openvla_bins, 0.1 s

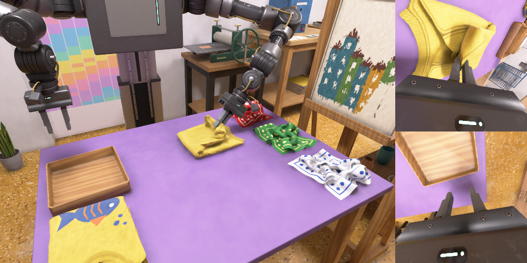R -425 -13 760, 0 85 52, -90 23 -38, 40. L 80 -24 962, -59 80 13, -67 -40 -63, 7. Base. Camera 1335, 0 -85 -52

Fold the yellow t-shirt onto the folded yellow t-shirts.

128 128 128 128 128 128 92 128 128 128 128 128 128 12 128 128 128
